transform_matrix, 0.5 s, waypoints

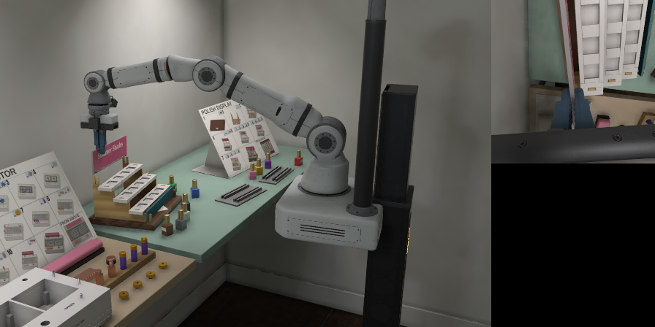R 782 103 237, 0 6 -100, -100 -9 0, 4. Camera -242 1734 807, 29 -90 -31, -95 -31 1
matrix: 0.085 -0.996 -0.005 0.782 -0.995 -0.085 0.060 0.103 -0.061 -0.001 -0.998 0.237; gripper: 0.004

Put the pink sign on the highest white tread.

matrix: 0.080 -0.997 -0.009 0.778 -0.994 -0.081 0.074 0.103 -0.075 0.003 -0.997 0.234; gripper: 0.000
